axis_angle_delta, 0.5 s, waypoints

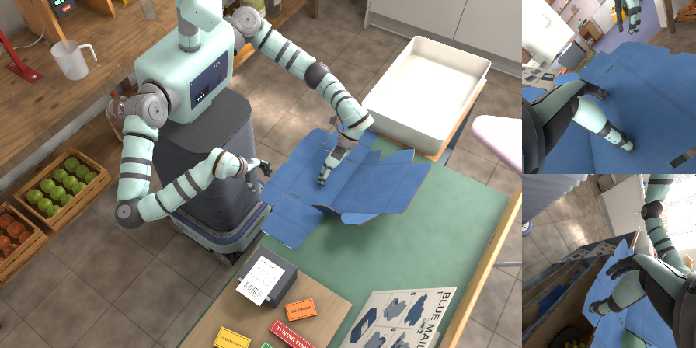R 414 -142 39, 40 2 -92, -3 100 0, 57, tips 12 5 105, 18 74 106, 3 74 105. L 566 23 13, -9 -3 -100, -2 100 -3, 81, tips 13 11 103, 17 -89 104, 4 -90 104. Base. Camera 927 -723 1175, -38 43 -82, 81 59 -6

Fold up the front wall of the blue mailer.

right position: -2.5 4.8 -2.1; rotation: 0.06 -0.91 0.42 15.8; gripper: 5.6; thumb: 0.0 0.0 0.0; middle: 0.0 0.0 0.0
left position: -0.1 0.0 -1.0; rotation: 0.94 0.34 -0.04 1.9; thumb: 0.0 -0.1 0.0; index: 0.0 0.0 0.0; middle: 0.0 0.1 0.3
base: 0.0 0.0 0.0
